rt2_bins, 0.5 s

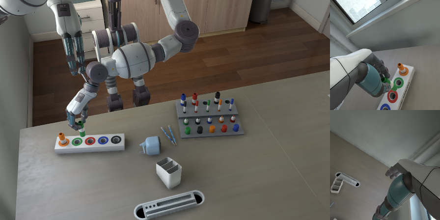R 731 -339 1367, 0 0 -100, 99 -17 0, 119, tips 21 -14 152, 30 130 154, 6 130 155. L 555 -375 903, 2 -6 -100, -53 85 -6, 15, tips 22 -39 153, 34 -71 154, 9 -77 154. Camera 1579 -429 1932, -64 30 -70, 41 91 1

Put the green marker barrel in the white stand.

0 128 128 128 128 128 128 0 128 128 128 128 128 128 128 128 128 128 110 115 128 128 128 254 128 128 128 128 128 128 128 128 128
